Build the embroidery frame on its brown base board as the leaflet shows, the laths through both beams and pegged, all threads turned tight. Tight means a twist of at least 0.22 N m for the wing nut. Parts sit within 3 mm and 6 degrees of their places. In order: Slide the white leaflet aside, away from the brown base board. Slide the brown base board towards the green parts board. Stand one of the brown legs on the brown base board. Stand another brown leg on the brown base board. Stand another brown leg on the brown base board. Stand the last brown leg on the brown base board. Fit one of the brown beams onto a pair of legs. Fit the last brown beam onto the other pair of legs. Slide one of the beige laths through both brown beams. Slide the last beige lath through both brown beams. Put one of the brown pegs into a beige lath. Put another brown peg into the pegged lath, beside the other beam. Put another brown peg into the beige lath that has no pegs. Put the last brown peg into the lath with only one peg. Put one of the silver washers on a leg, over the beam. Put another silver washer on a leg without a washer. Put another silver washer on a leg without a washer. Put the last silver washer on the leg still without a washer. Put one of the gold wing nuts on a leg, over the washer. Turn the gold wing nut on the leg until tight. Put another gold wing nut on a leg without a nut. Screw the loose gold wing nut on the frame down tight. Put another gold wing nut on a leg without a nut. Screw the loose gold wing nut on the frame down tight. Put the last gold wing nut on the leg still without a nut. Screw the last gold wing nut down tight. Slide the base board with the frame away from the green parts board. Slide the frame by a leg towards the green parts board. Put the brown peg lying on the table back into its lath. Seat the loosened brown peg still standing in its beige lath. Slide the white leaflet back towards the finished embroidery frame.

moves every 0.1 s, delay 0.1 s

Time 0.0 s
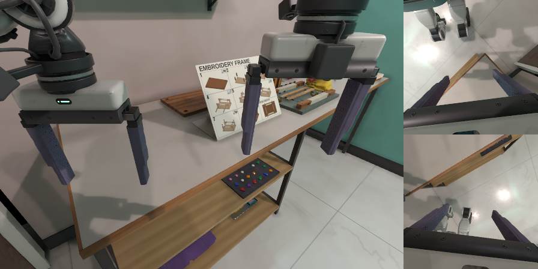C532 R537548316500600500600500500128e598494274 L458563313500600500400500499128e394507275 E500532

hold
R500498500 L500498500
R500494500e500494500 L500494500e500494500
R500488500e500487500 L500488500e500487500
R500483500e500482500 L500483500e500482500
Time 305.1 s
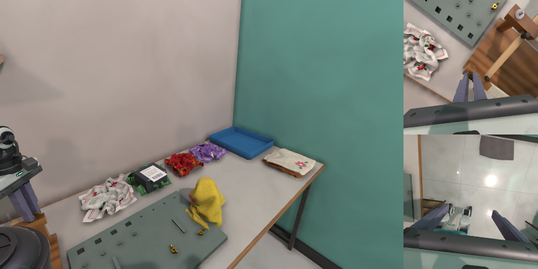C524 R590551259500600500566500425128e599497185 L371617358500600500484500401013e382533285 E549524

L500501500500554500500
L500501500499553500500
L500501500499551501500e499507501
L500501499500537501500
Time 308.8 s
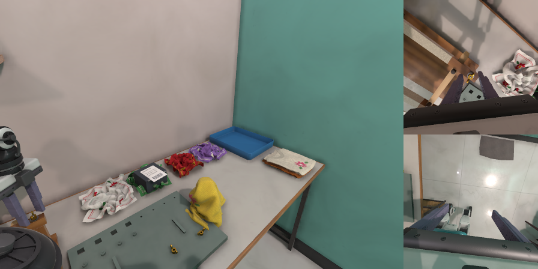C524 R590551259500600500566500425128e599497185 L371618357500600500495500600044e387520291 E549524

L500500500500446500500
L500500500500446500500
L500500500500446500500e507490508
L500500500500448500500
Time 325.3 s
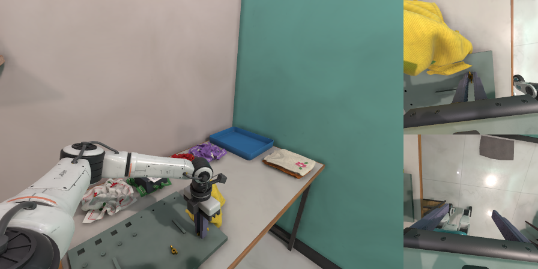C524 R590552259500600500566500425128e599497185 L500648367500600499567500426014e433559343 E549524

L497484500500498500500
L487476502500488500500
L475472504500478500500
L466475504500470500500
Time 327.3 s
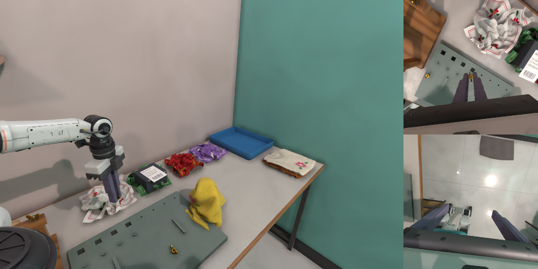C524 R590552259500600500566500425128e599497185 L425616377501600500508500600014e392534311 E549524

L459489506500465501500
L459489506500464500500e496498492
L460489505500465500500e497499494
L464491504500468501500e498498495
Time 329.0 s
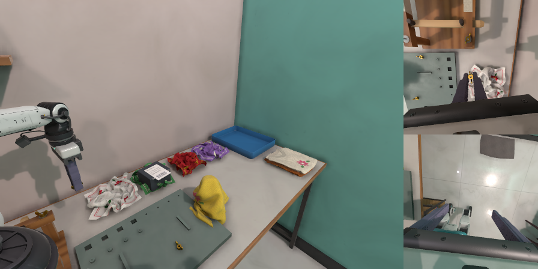C524 R590552259500600500566500425128e600497186 L394608380500600500424500565014e391531307 E549524

B454500501
B448500501
B443500501
B438500501
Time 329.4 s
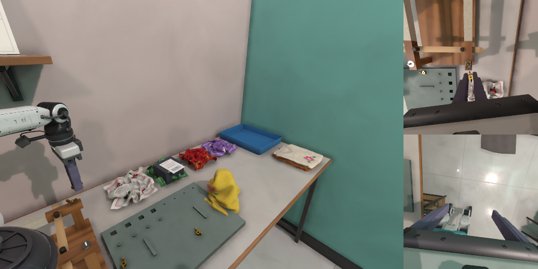C524 R590552259500600500566500425128e599497185 L394608380500600500424500565014e390531306 E549524

B435500502
B433500502
B432500502
B432500501
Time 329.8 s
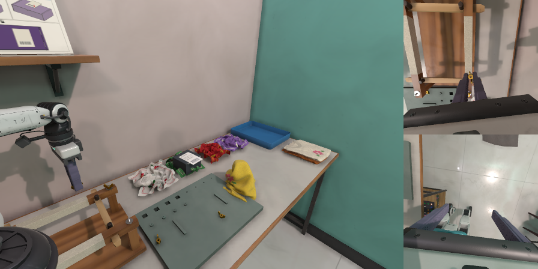C524 R590552259500600500566500425128e602497188 L394608380500600500424500565014e393531309 E549524

B434500501
B437500501
B441500502
B445500502
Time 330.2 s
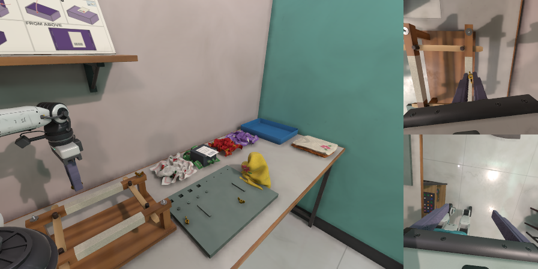C524 R590552259500600500566500425128e599497186 L394608381500600500424500565014e390531306 E549524

B451500501
B458500501
B466499501
B474500500
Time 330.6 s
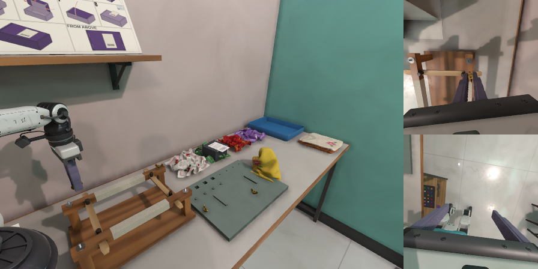C524 R590552259500600500566500425128e601497187 L394608381500600500424500565014e392531308 E549524

L501500500500500500500 B482500500
B491500500
hold
hold
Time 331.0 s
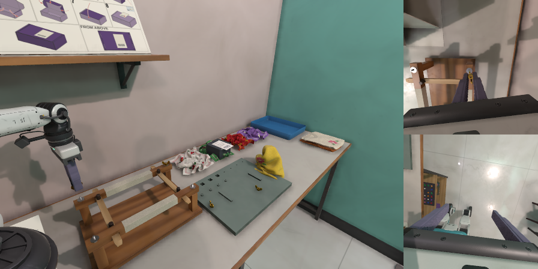C524 R590552259500600500566500425128e599497186 L394608380500600500424500565014e390531306 E549524

hold
hold
L500500500
L502503500
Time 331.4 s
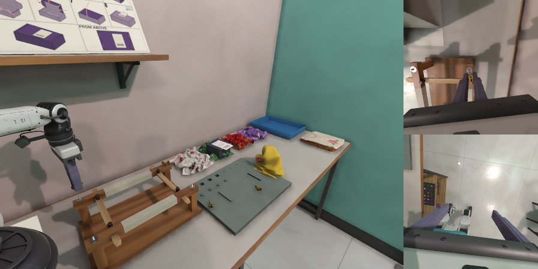C524 R590552259500600500566500425128e599497185 L394608380500600500424500565014e390531306 E549524

L504506501500501500500
L503505501
L501502500
hold
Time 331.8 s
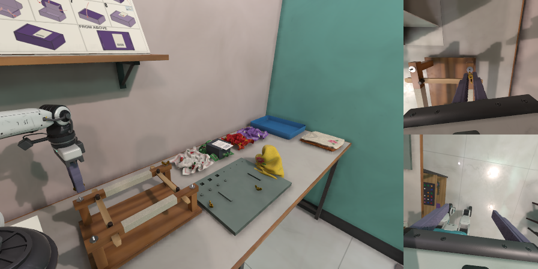C524 R590552259500600500566500425128e599497185 L395610381500600500424500565014e390531306 E549524

hold
L499504498
L497508497
L497509496
L498508497
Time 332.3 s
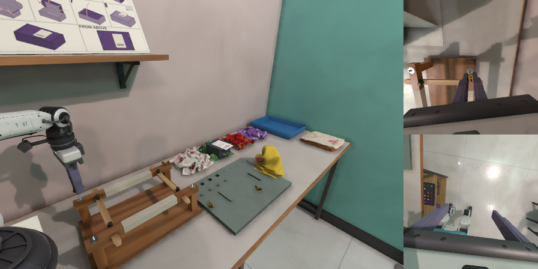C524 R590552259500600500566500425128e599497185 L394612380500600500424500565014e390531306 E549524

L499506498
L500505499
hold
hold
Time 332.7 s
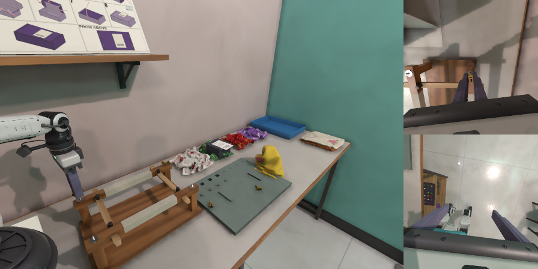C524 R590552259500600500566500425128e599497185 L394615379500600500424500565014e390531305 E549524

hold
L500501500
L500503500
L500505500
L500505500
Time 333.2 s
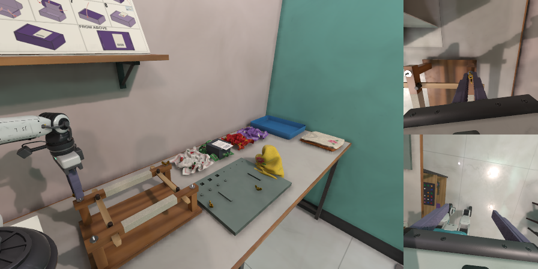C524 R590552259500600500566500425128e599497185 L394616379500600500424500565014e390531306 E549524

L500505500
L500505500
L499504500
hold
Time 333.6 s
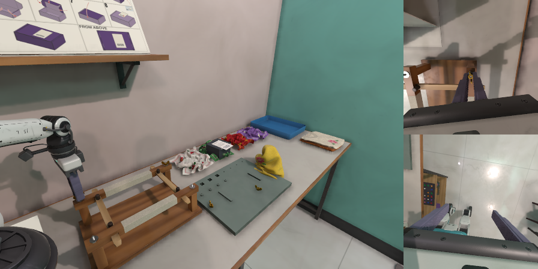C524 R590552259500600500566500425128e599497185 L394618379500600500424500565014e390532306 E549524

hold
hold
L500502500500511500500
L500502500500524500500
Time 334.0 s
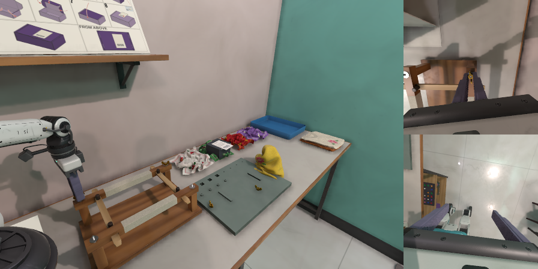C524 R590552259500600500566500425128e599497186 L394618379500600500429500570014e390532306 E549524

L500502500500538500500e498507499
L499502500500550500500
L499502501500554500500
L500503500500555500500
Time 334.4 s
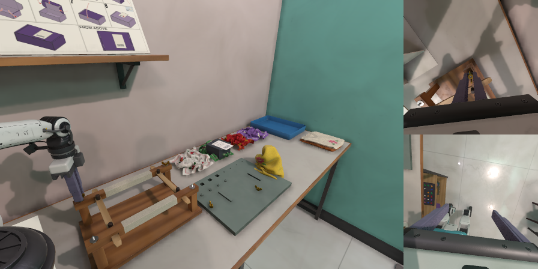C524 R590552259500600500566500425128e599497186 L394618379501600500479500598014e389534306 E549524

L500503500501555500500e499504500
L499503500501555500500
L499503501500555500500e499506499
L500503501500556501500
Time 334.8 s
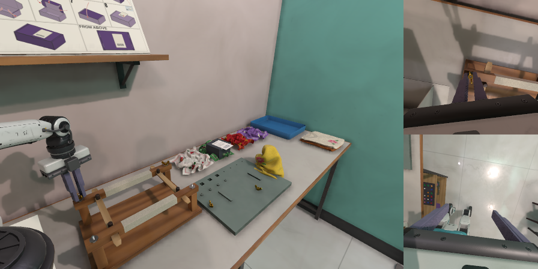C524 R590552259500600500566500425128e599497186 L394618379501600500558499581014e389534306 E549524

L500503500501556500500
L500503500501555500500e498505498
L500503501500555500500
L500503501500555500500
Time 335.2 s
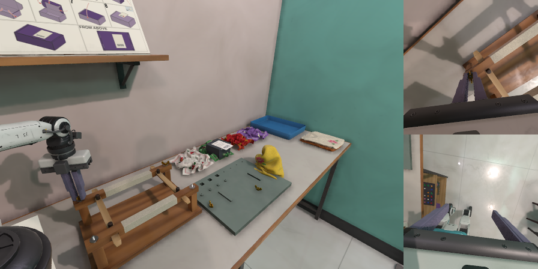C524 R590552259500600500566500425128e599497186 L394618379500600500600500501014e389537305 E549524

L500503501500555500500e499505498
L500503500500555500500
L500503500500555500500
L500503500500556500500
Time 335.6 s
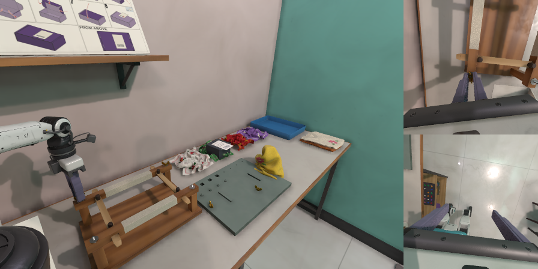C524 R590552259500600500566500425128e599497186 L394618379500600500568500426014e388538305 E549524

L500503501500556500500e500504500
L500503501500555500500
L500503500500555500500
L500503500500555500500e499504499
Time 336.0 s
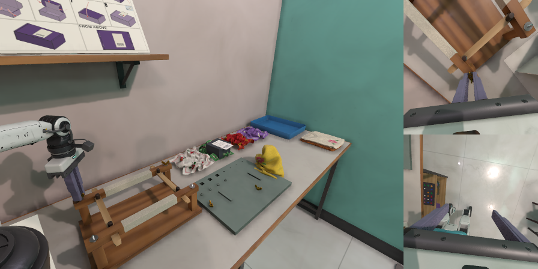C524 R590551259500600500566500425128e599497186 L394617379500600500490500400014e388538305 E549524

L500503500500555500500
L500503500500555500500
L500503500500555500500e499504498
L500503500500554500500
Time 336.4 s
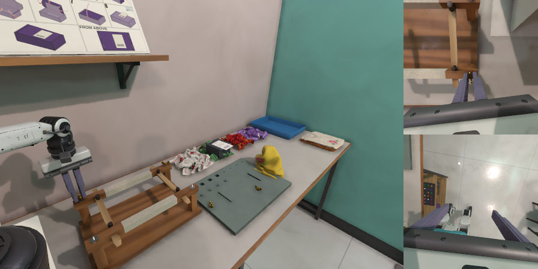C524 R590552259500600500566500425128e599498186 L393619379500600500420500440014e388540305 E549524

L500503500500544500500
L500503500500531500500
L500503500500517500500
hold
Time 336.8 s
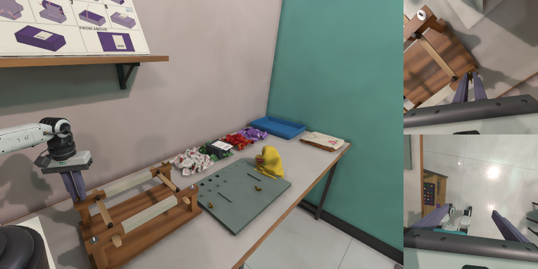C524 R590553259500600500566500425128e599498186 L393619379500600500401500483014e388541305 E549524

hold
L500501500
hold
hold
hold
L500500500
hold
hold
hold
L500500500500500500530
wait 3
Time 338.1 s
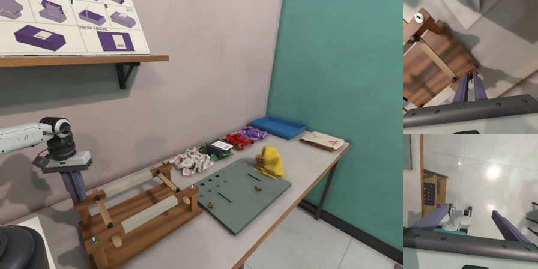C524 R590553259500600500566500425128e599498185 L394619379500600500401500485014e388540305 E549524

hold
hold
hold
L500501500500487500500
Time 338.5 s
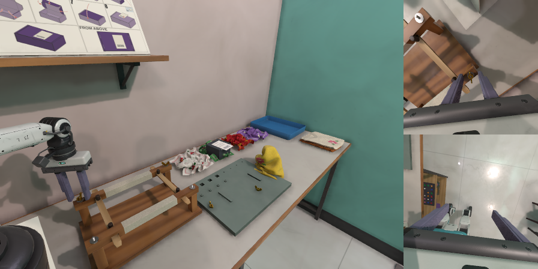C524 R590553259500600500566500425128e599498185 L394619379500600500401500485044e388540305 E549524

L500502500500466500500
L500502500500452500500e500499500
L501501501500448500500
L501500501500446500500
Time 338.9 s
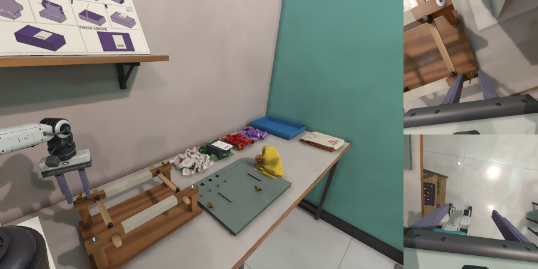C524 R590553259500600500566500425128e599498185 L394619379500600500417500444044e388540305 E549524

L500499500500445500500e500499500
L500499500500446499500
L500500500500446499500
L500500500500446500500e500499500
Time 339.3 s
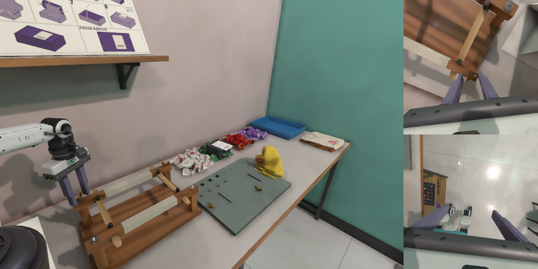C524 R590553259500600500566500425128e599498185 L394619379500600500485500401044e388539305 E549524

L500500500500446500500
L500500499500445500500
L499499499500445500500e500497500
L500499500500446500500
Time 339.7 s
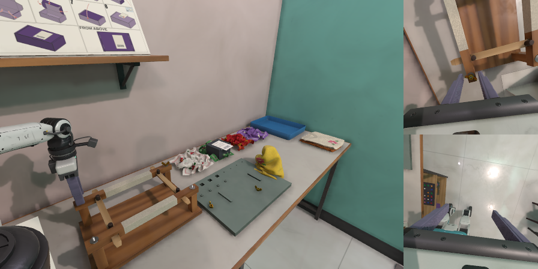C524 R590553259500600500566500425128e599498185 L394619379500600500564500423044e388538305 E549524

L500500501500446500500e501498501
L500500501500446500500
L500500500500446500500e500499500
L500499500500445500500
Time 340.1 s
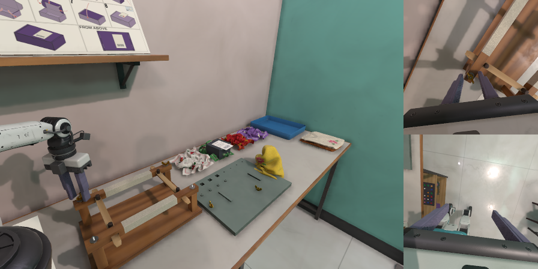C524 R590552259500600500566500425128e599497185 L394619379500600500600500505044e389536305 E549524

L500499500500445500500
L500500500500446500500e500499500
L500500500500446500500
L500500500500446500500
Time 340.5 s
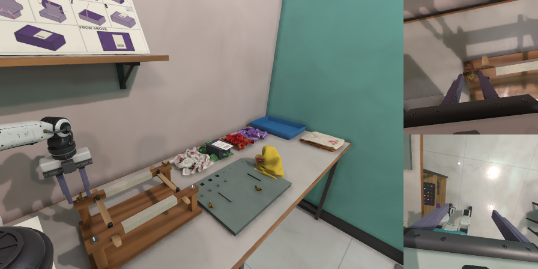C524 R590553259500600500566500425128e599498185 L394619379500600500563500578044e389535306 E549524

L500500500500446500500
L500499500500445500500e500499499
L500499500500445500500
L500500500500446499500
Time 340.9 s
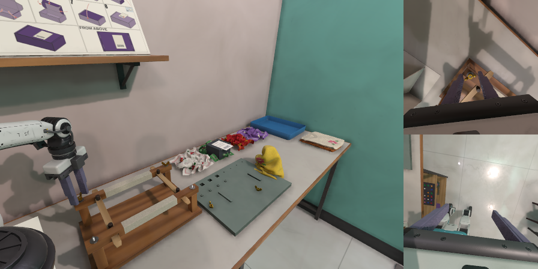C524 R590553259500600500566500425128e599498185 L394618379500600500484500599044e389534306 E549524

L500500499500446499500
L500500500500447500500e501497501
L500500500499449500500
L500500500499463500500
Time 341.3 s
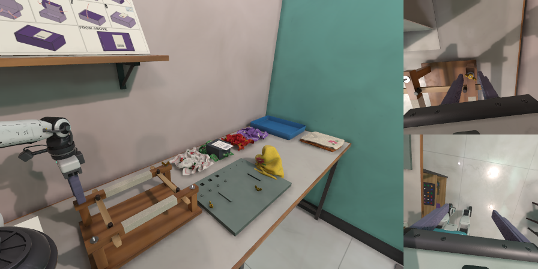C524 R590553259500600500566500425128e599498185 L394618379500600501417500556044e390531306 E549524

L500500500500484500500
hold
L500500500500500500460
L500500500500500500460
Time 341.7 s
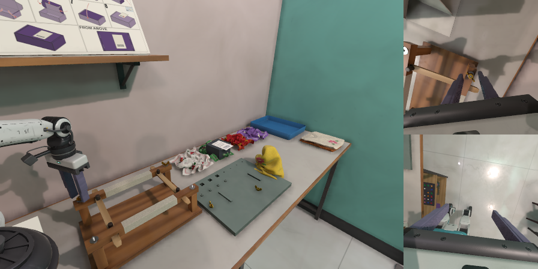C524 R590552259500600500566500425128e599498185 L394618379500600500406500534044e390531306 E549524

L500500500500500500460
hold
L500500500500500500479
hold
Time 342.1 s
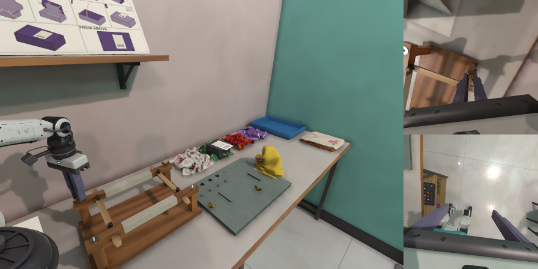C524 R590552259500600500566500425128e599498185 L394618379500600500406500534013e390531306 E549524

L500500500
L500500500500507500500
L500500500500517500500
L500500500500531500500e498506499
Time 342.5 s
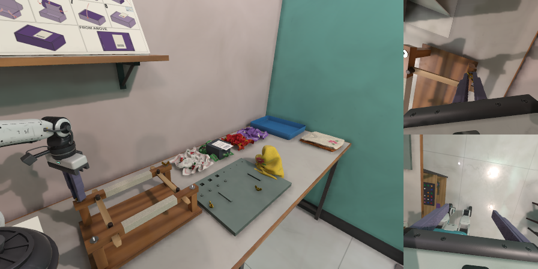C524 R590552259500600500566500425128e599498185 L394618379500600500409500541013e390531306 E549524

L500500500500545500500
L500500500500552500500
L500500500500554500500e499504499
L500500500500554500500
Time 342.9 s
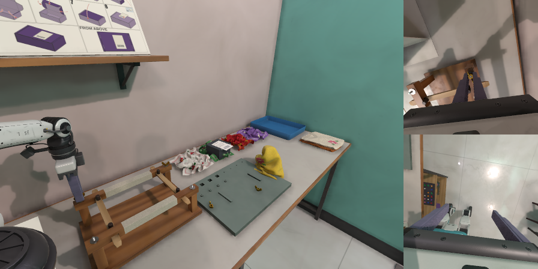C524 R590553259500600500566500425128e599498185 L394619379501600500466500594013e389533306 E549524

L500500500501554500500
L500500500501555500500e498506498
L500500501501555500500
L500500501501554500500
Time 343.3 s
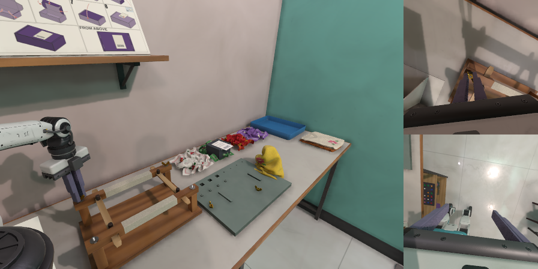C524 R590553259500600500566500425128e599498185 L394618379501600500537500593013e389535306 E549524

L500500501501554500500
L500500501501555500500e499504500
L500500501501555500500
L500500501501554500500
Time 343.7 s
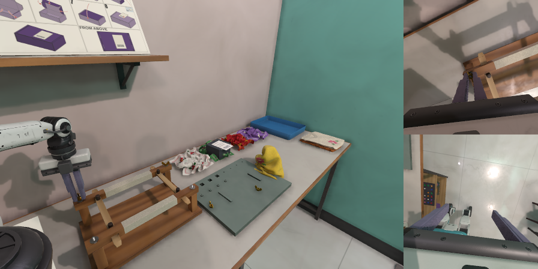C524 R590553259500600500566500425128e599498185 L394619379500600500597500525013e389536306 E549524

L500500501501554500500e499503499
L500500501501555500500
L500500501501555500500e498505497
L500500500500554500500
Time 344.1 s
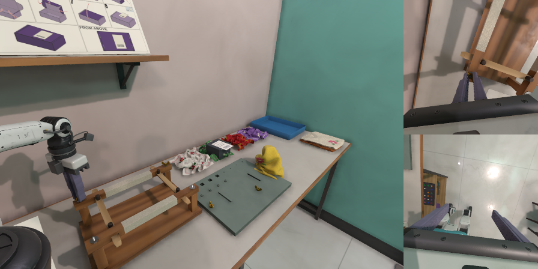C524 R590553259500600500566500425128e599498185 L394619379500600500588500453013e389537305 E549524

L500500500500554500500
L500500500500555500500e499504498
L500500500500555500500
L500500500500554500500
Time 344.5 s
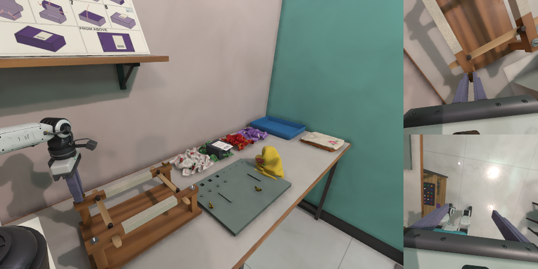C524 R590553259500600500566500425128e599498185 L394619379500600500525500403013e388539305 E549524

L500500500500554500500
L500500500501555500500e499505500
L500500500501555500500
L500500500500554500500
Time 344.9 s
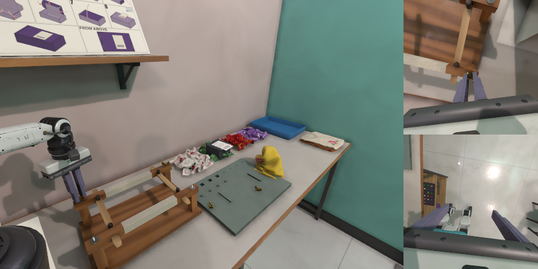C524 R590553259500600500566500425128e599498185 L394619379500600500436500423013e388540305 E549524

L500500501500554500500
L500500500500547500500e500503500
L500500500501534500500
L500500500501520500500
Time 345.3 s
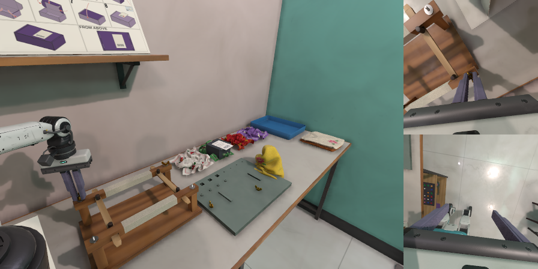C524 R590552259500600500566500425128e599497185 L394618379501600500403500476013e388539305 E549524

hold
hold
L500500500500500500531
hold
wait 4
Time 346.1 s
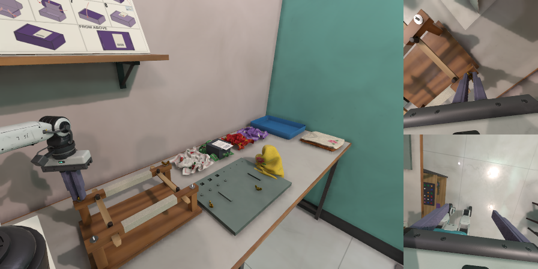C524 R590552259500600500566500425128e599497185 L394618379501600500401501487013e388539305 E549524

hold
hold
hold
hold
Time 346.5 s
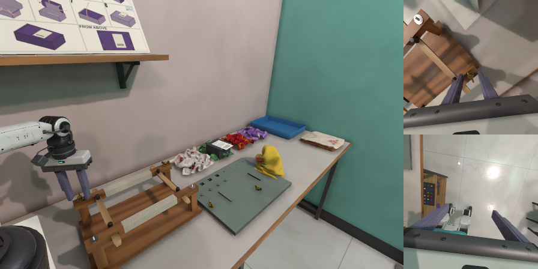C524 R590552259500600500566500425128e599497185 L394618379501600500401501487044e388539305 E549524

hold
L500500500500487500500
L500500500500466500500
L500500500500453500500e500499501
L500500501500448500500
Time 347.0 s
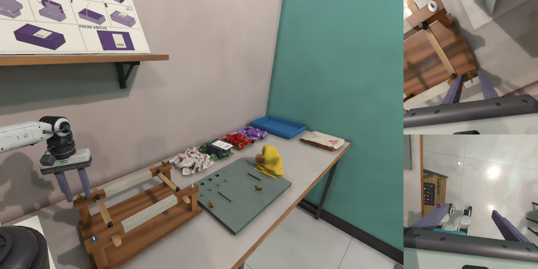C524 R590552259500600500566500425128e599497185 L394618379500600500411500455044e388539305 E549524

L500500501500446500500e500500500
L500500500500445500500
L500500500500446500500
L500500500500446500500e500499500
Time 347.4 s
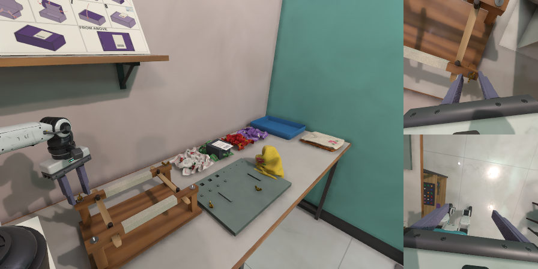C524 R590553259500600500566500425128e599498185 L394619379500600500473500404044e388539305 E549524

L500500500500445500500
L500500500500445500500
L500500500500446500500e500499500
L500500500500446499500
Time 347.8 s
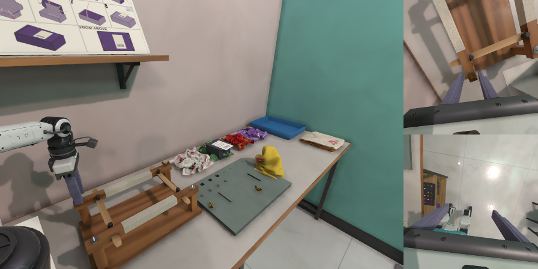C524 R590553259500600500566500425128e599498185 L394619379500600500553500415044e388538305 E549524

L500500500500446499500
L500500500500446500500e500498499
L500500500500446500500
L500500500500445500500
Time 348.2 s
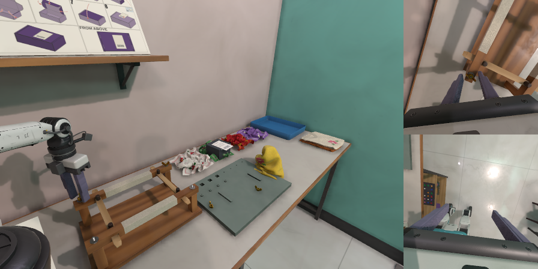C524 R590553259500600500566500425128e599498185 L394619379501600500600499492044e389537305 E549524

L500500500500445500500e500499500
L500500500499446500500
L500500500499446500500
L500500500500446500500e500497499
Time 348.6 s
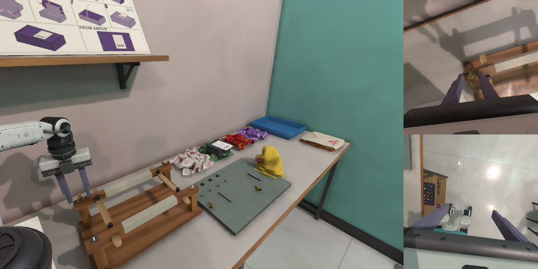C524 R590553259500600500566500425128e599498185 L394619379501600500572500569044e389535306 E549524

L500500500500446500500
L500500500500446500500
L500500500500445500500e501496501
L500500500500445500500
